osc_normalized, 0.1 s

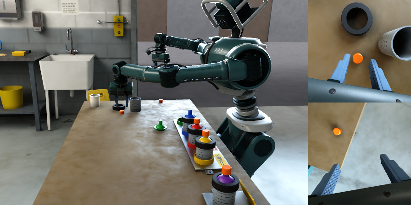R 325 -410 158, -3 4 -100, 59 -80 -5, 82. L 557 -115 53, -1 -29 -96, -100 3 0, 39. Base. Camera 507 1292 490, -8 -95 -29, -100 8 1

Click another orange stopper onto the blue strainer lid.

[0.000, 0.000, 0.000, 0.000, 0.000, 0.000, -0.49, 0.000, 0.001, -0.027, 0.002, 0.009, 0.000, 0.29, 0.000, 0.000, 0.000]
